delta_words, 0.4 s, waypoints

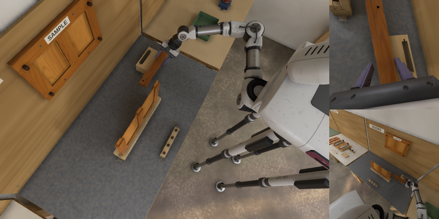R 73 1038 759, -49 85 -19, -82 -38 42, 56. Base. Camera 1143, 9 92 37, 100 -9 0

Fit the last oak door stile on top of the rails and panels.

R right 26 down 9 near 7 tipaway 11 tipleft 25 B500500500
